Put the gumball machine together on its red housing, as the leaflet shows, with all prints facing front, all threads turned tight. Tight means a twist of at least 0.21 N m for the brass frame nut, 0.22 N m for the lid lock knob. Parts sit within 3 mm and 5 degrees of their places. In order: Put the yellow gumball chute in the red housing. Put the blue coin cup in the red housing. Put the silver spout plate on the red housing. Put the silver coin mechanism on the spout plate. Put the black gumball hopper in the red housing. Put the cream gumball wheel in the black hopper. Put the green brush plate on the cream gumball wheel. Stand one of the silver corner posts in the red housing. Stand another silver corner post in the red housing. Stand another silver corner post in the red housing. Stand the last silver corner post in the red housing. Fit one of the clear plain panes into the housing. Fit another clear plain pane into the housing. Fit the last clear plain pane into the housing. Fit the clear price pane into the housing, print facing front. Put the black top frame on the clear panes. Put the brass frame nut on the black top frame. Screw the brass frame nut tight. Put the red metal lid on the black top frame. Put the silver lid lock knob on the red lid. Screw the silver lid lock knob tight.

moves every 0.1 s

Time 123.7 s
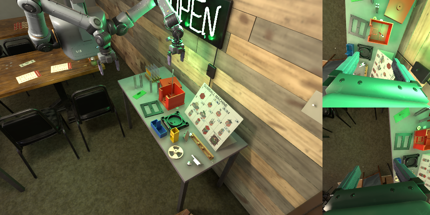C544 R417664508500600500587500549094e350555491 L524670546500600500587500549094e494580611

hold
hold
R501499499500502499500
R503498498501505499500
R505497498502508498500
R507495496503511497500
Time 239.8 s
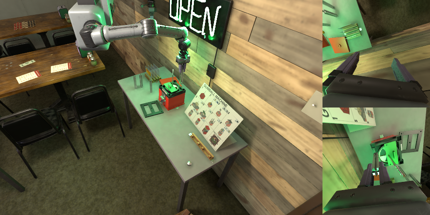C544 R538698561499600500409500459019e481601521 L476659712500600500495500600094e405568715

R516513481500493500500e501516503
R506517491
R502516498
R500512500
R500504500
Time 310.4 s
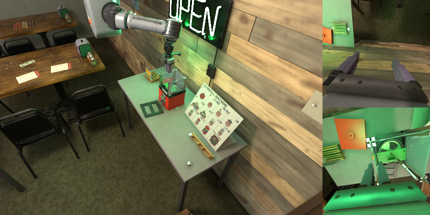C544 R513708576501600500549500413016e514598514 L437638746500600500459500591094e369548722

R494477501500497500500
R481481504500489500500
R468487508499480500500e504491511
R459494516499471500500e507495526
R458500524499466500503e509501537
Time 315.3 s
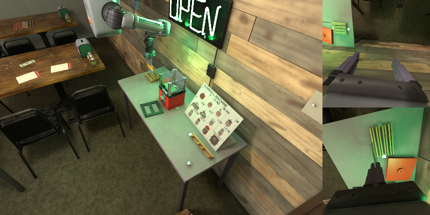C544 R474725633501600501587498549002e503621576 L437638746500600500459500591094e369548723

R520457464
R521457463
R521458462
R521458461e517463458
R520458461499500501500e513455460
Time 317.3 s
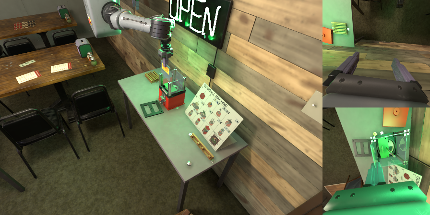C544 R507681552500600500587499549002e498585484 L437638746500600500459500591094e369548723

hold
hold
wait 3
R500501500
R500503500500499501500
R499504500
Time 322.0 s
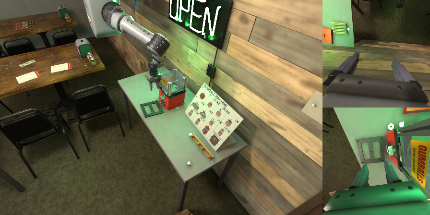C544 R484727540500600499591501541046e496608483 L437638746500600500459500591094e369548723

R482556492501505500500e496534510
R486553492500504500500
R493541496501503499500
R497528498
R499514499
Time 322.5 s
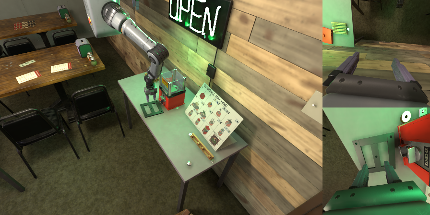C544 R478751537500600500594500534046e495623490 L437638746500600500459500591094e369548723

R500504500500500500500
hold
hold
hold
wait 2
R500513500
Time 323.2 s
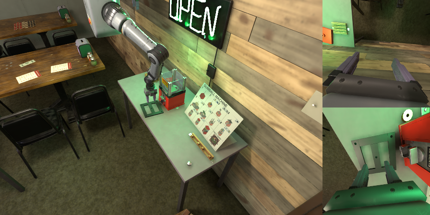C544 R478753537500600500594500534046e495624490 L437638746500600500459500591094e369548723

R500527500
R499535501
R500537500
R501534500
R500528500
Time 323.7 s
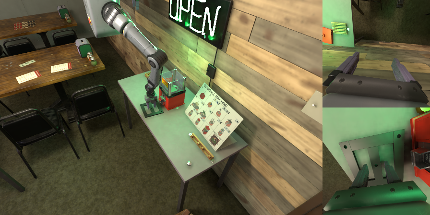C544 R478771537500600500594500534046e494636500 L437638746500600500459500591094e369548723

R500516500
hold
hold
R501500500500500500460
R500500500500500500460
R500500500500500500460
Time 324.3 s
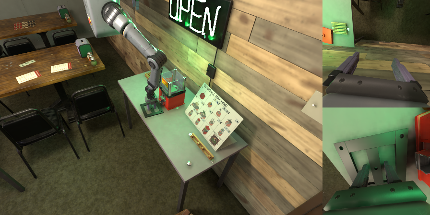C544 R478776537500600500594500534046e493639502 L437638746500600500459500591094e369548723

hold
R500500500500500500461
hold
hold
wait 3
R499489500
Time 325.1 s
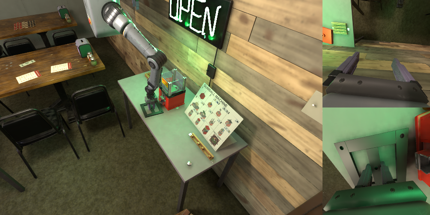C544 R478775537500600500594500534027e493639502 L437638746500600500459500591094e369548723

R497477498
R492464493500499500500
R486455490500498500500
R487446492500498500500
R492440497500497501500e490465465
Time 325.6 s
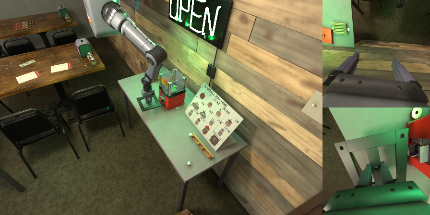C544 R472751534500600500593500537027e493625488 L437638746500600500459500591094e369548723

R499438502
R503438505500498500500
R507438509500498500500
R510439510499498500500
R513440512499498500500
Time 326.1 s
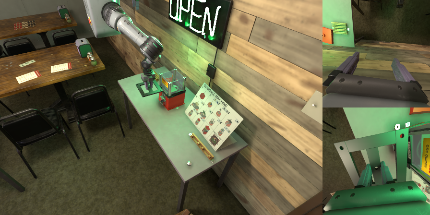C544 R475720537500600500591500540027e487607475 L437638746500600500459500591094e369548723

R516442514500498500500
R522444516500498500500
R528448518499497501500e516482512
R538458522499497501500e522483520
R547468525499497500500e524485522
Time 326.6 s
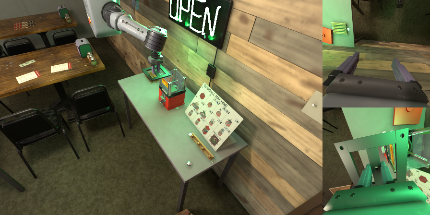C544 R491689548499600500589500545027e492597478 L437638746500600500459500591094e369548723

R553480526e524490526
R556489525500498500500e523489527
R553498523500497500500e521492528
R547504519500498499500e518497526
R531511512
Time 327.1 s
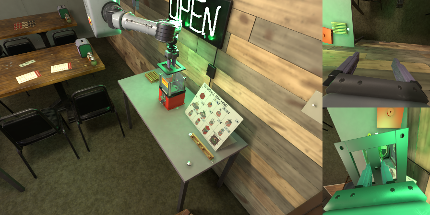C544 R519687560499600500587501549027e504593492 L437638746500600500459500591094e369548723

R516513506
R505509502
hold
R500500499
hold
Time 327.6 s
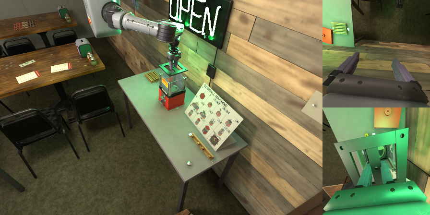C544 R521690560500600500587500549027e506594495 L437638746500600500459500591094e369548723

hold
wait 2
R500501500
R500503500500499500500
R500504500
R500505500
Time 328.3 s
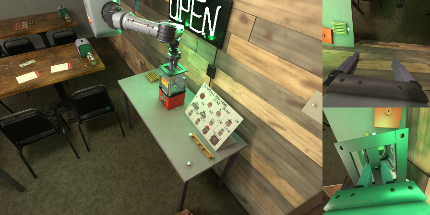C544 R521692560500600500587500550027e506595495 L437638746500600500459500591094e369548723

R500505500
R500505500
R500505500
R500505500
R500504500
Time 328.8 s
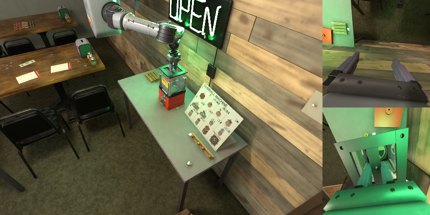C544 R521695560500600500587500550027e506596495 L437638746500600500459500591094e369548723

R500504500
R500505500
R500505500
R500505500
R501505500
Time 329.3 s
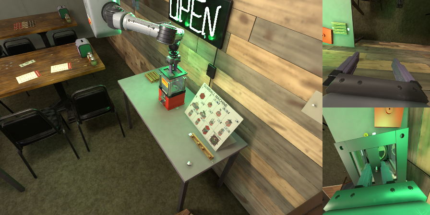C544 R521698560500600500587500550027e506598496 L437638746500600500459500591094e369548723

R501505500
R500505500
R499505500
R500505500
R500505500
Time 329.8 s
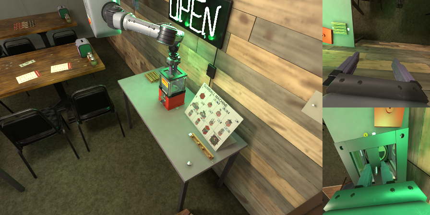C544 R521701560500600500587500550027e506599497 L437638746500600500459500591094e369548723

R500504500
R500504500
R501505500
R500505500
R500505500
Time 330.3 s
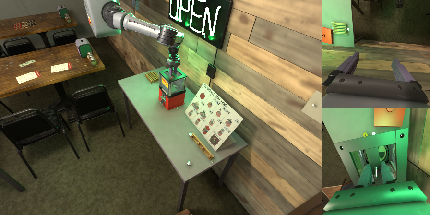C544 R521704560500600500587500550027e507600497 L437638746500600500459500591094e369548723

R500505500
R500505500
R500505500
R500505500
R500503500
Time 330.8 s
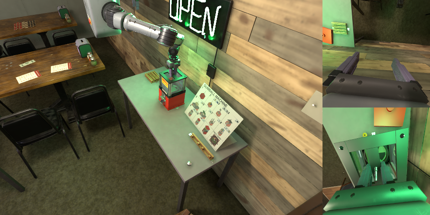C544 R521706560500600500587500550027e507602498 L437638746500600500459500591094e369548723

R500499500
hold
hold
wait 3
R500500500500500500510
hold
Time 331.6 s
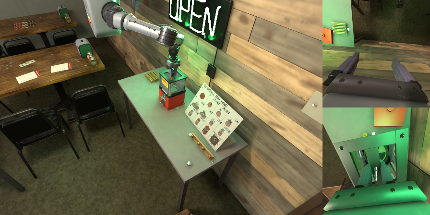C544 R521706561500600500587500550027e507602498 L437638746500600500459500591094e369548723

hold
hold
hold
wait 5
R500488500
R500474500
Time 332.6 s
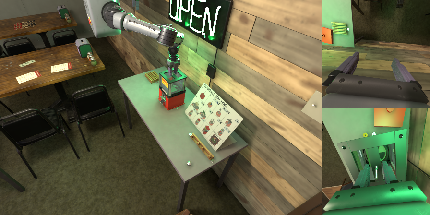C544 R521703561500600500587500550037e507601497 L437638746500600500459500591094e369548723

R501465499
R500462501
R498466509500501500500
R495475519501503501503e507486511
R489487535502509502500e514491525
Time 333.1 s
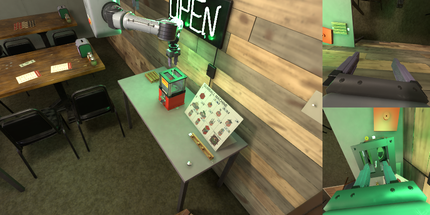C544 R520686566499600501589500546037e507593497 L437638746500600500459500591094e369548723

R483497548503517502504e516500534
R475508553506528502500
R471518550509538501505
R469526540510544500500
R471530532511547499500
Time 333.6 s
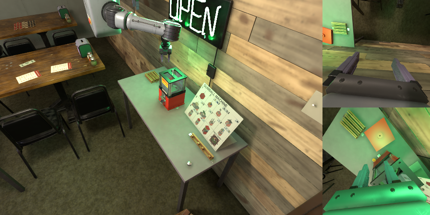C544 R506694592503599515598499483043e513600512 L437638746500600500459500591094e369548723

R474536525511547497500e499532516
R476542520510546495500e498537522
R478547514508545494500
R480552509507545493503
R484556504506544491500
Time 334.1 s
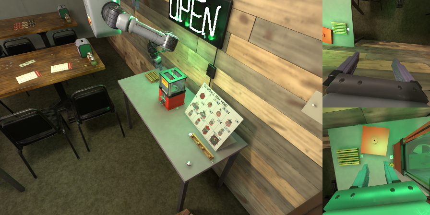C544 R494719601529594517550500413043e511623526 L437638746500600500459500591094e369548723

R487557499504542490504
R491555494502541490500
R494550490501541490500
R497543486500540490500e448555514
R499537484499539491500e442551503
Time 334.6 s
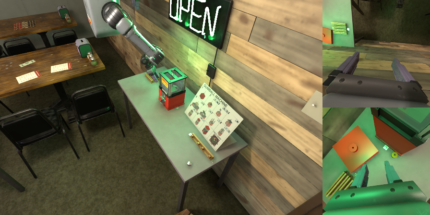C544 R490746598548587488475501403047e490654540 L437638746500600500459500591094e369548723

R501531479497538492500e442543497
R503527475495538492500e451530503
R505524473493537493500e466517512
R506522474493535494500e478509517
R506520477495526495500e491503515
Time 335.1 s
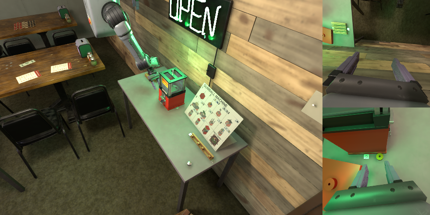C544 R492760585536578449419500442047e467668545 L437638746500600500459500591094e369548723

R505517481497516497500
R504509489499508499500
hold
hold
hold
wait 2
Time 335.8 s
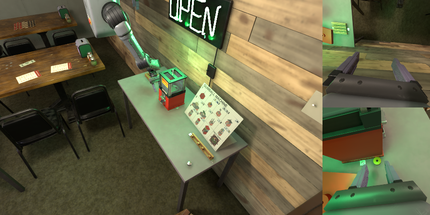C544 R493763581532577444413500451047e467668548 L437638746500600500459500591094e369548723

hold
hold
Re504497510
R500501500e507494517
Re508493517
Re506494515
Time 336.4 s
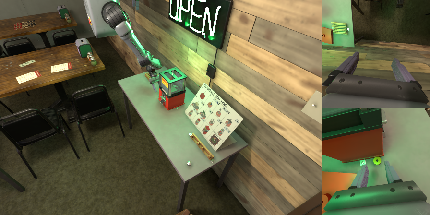C544 R493763582532577444413500450047e469666553 L437638746500600500459500591094e369548723

hold
hold
hold
hold
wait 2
R504509491
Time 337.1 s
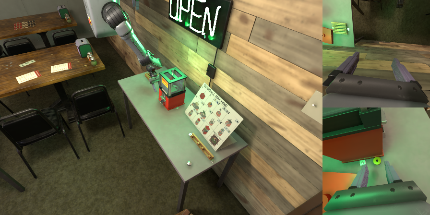C544 R493763582532577444413500451047e470666555 L437638746500600500459500591094e369548723

R507519482
R509522479
R509520484
R506512492
R502504498
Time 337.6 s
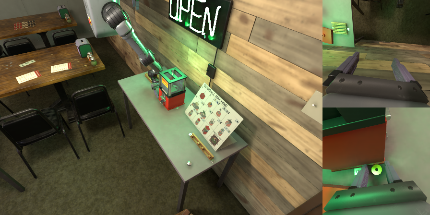C544 R497773573532576444413500451047e473665553 L437638746500600500459500591094e369548723

hold
R500500500500500500460
R500500500500500500460
R500500500500500500460
R500500500500500500460
R500500500500500500471
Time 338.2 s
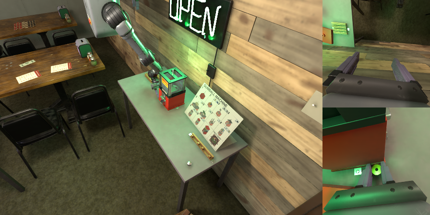C544 R497773573532577444413500451027e473665553 L437638746500600500459500591094e369548723

hold
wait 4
R499492500
R497485500
R489487498
R478494495
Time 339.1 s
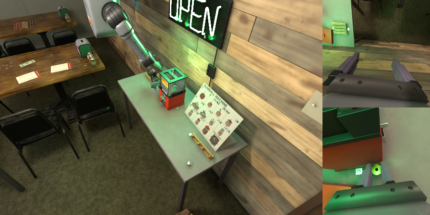C544 R495769573532577444413500451027e473666549 L437638746500600500459500591094e369548723

R464500492
R457502488499500500500
R463499484
R475495482
R486492480e484506470
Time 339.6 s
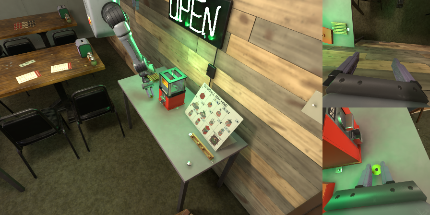C544 R476768566532577444413500450027e462671539 L437638746500600500459500591094e369548723

R490492482e485504470
R481499491e486504485
R469505503
R456505515
R449501520
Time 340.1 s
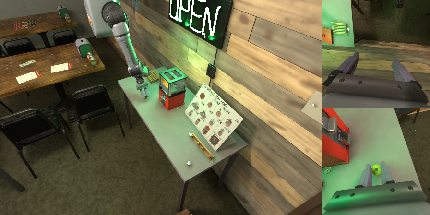C544 R465767563532576444413500451027e453674533 L437638746500600500459500591094e369548723

R448496524
R451493526
R455493526
R461495524
R473502517
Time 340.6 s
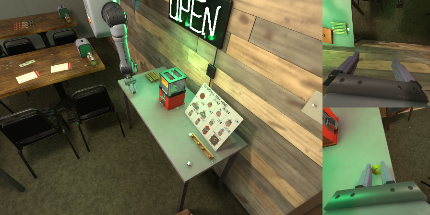C544 R436764578532576444413500451027e437676544 L437638746500600500459500591094e369548723

R485509510
R494515504
R499517501
R501511500
hold
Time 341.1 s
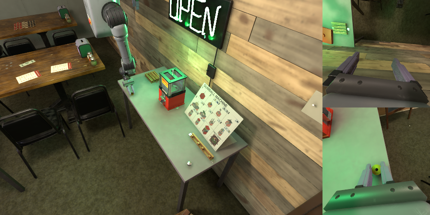C544 R432771581532576443413500450027e439675553 L437638746500600500459500591094e369548723

hold
hold
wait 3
R500501501
R500504501
R500505501
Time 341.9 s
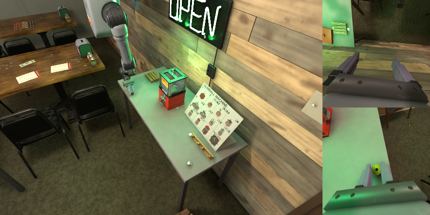C544 R432772581532576444413500451027e439675554 L437638746500600500459500591094e369548723

R500505500
R500505499
R500505499
R500500500
hold
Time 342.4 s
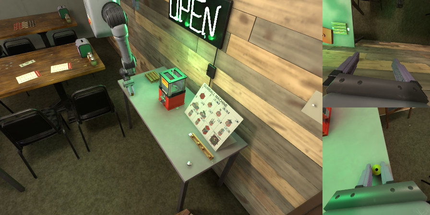C544 R432773581532576444413500451027e439674555 L437638746500600500459500591094e369548723

hold
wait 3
R500500499500500500513
hold
hold
hold
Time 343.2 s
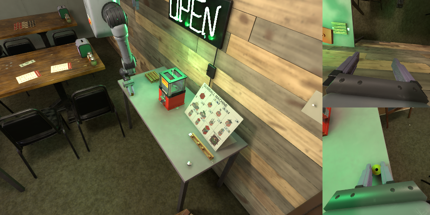C544 R432773581532576444413500451031e439674554 L437638746500600500459500591094e369548723

hold
hold
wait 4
R496491507
R492481514501499500500
R491477516505494503500
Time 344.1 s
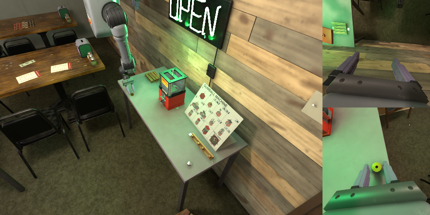C544 R430769584532577445413500450040e437675553 L437638746500600500459500591094e369548723

R494477514509488506504
R498480509513482510500
R500482505515477513507
R503487499515475515500e546494465
R504492495514474518500e570484474
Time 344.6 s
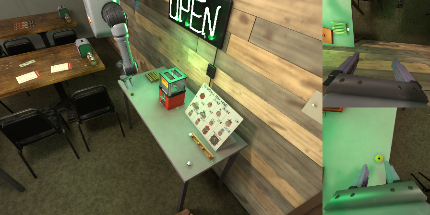C544 R429759589530591473432500426047e448675536 L437638746500600500459500591094e369548723

R505499490512473520500e585472486
R505507487509475521500e582464495
R503513487506480518500
R502515491504486513500
R500510496503493507500
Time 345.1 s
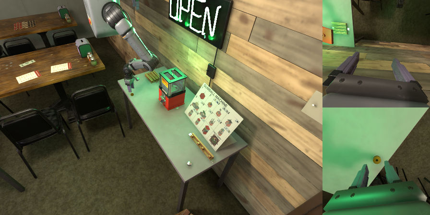C544 R431762583502600499472499404047e481661532 L437638746500600500459500591094e369548723

hold
hold
hold
hold
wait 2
R501513499
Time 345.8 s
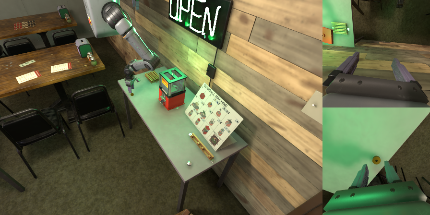C544 R431763583500600500473500404047e483660532 L437638746500600500459500591094e369548723

R501525499
R500527499
R500524500
R501515500
hold
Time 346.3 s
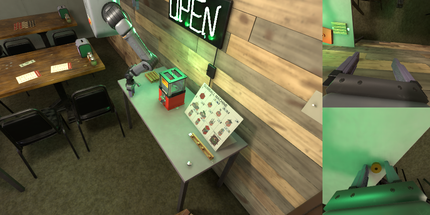C544 R432776583500600500473500404047e479662536 L437638746500600500459500591094e369548723

hold
R500499500500500500460
R500500500500500500460
R500500500500500500460
hold
hold
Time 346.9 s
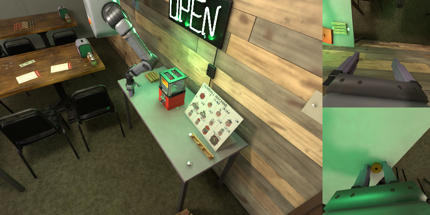C544 R432775583500600500473500404031e479662536 L437638746500600500459500591094e369548723

R500500500500500500462
hold
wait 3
R501490500500499500500
R503478499500497500500e511492497
R512468496499488500500
